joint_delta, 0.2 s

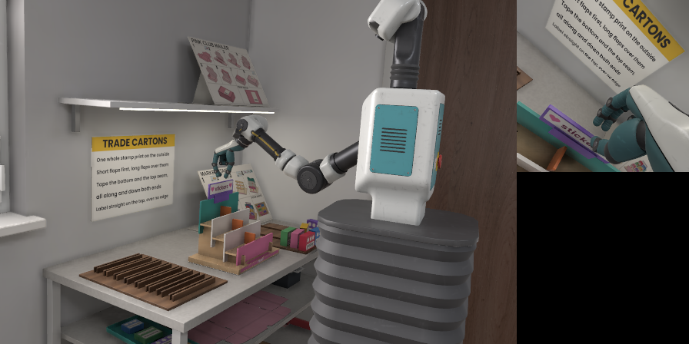R joints 48 15 75 14 -82 -4, 652 -353 304, 7 -2 -100, 100 -1 7, 13, tips 15 33 124, 23 61 125, 7 61 125, -10 40 66, -21 39 60. Torso joints 451. Base. Camera -170 1167 575, 40 -90 -15, -91 -42 6

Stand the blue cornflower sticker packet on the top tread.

R473533559485467579509t500494500i500506500m500506500r500500499l500500500 B500500500
